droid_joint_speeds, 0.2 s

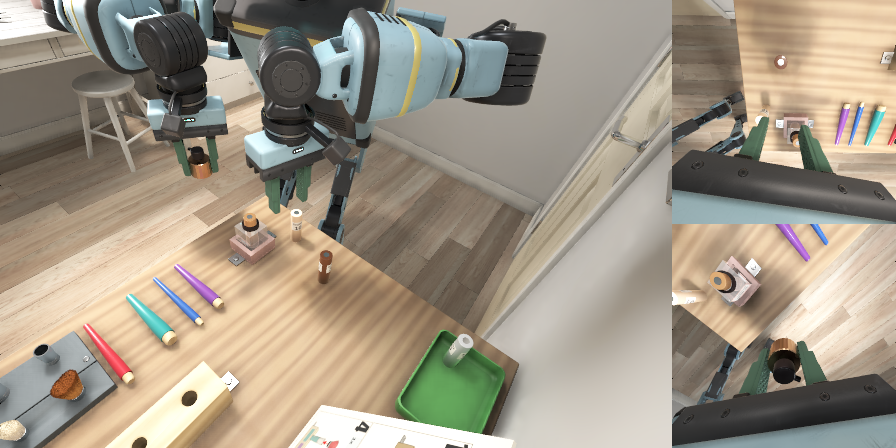R joints 136 19 -92 94 -77 92 -144, 502 -47 133, -1 -1 -100, 63 -78 0, 37. L joints 144 31 -101 92 -71 89 -63, 538 145 155, -1 0 -100, 84 -54 0, 42. Torso joints 319. Base. Camera 915 314 520, -69 -16 -71, -32 94 10

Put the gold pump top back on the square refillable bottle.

[0.04, -0.66, -0.06, -0.74, 0.03, -0.03, -0.30, 0.75, 0.12, 0.53, -0.04, 0.22, -0.02, 0.11, -0.30, 0.62, -0.007, 0.000, 0.000, 0.00]
